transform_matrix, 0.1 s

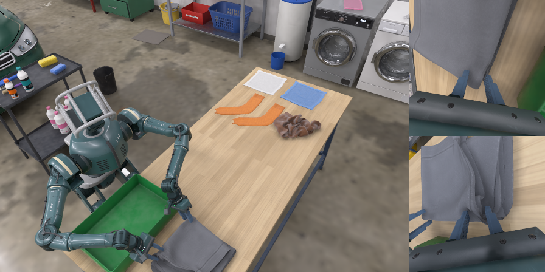R 597 -186 74, 38 42 -82, 12 -90 -41, 34. L 587 25 69, 42 0 -91, -91 -2 -42, 34. Base. Camera 1165 -489 1350, -47 55 -69, 78 62 -4
right matrix: 0.918 0.122 0.377 0.597 -0.053 -0.905 0.423 -0.186 0.392 -0.408 -0.824 0.074; gripper: 0.034
left matrix: 0.022 -0.908 0.418 0.587 -1.000 -0.024 0.000 0.025 0.010 -0.418 -0.909 0.069; gripper: 0.034
base: 0.000 0.000 0.000

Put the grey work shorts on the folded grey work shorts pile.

right matrix: 0.918 0.122 0.376 0.591 -0.053 -0.904 0.423 -0.192 0.392 -0.409 -0.824 0.084
left matrix: 0.023 -0.909 0.417 0.582 -1.000 -0.025 0.000 0.024 0.010 -0.417 -0.909 0.080
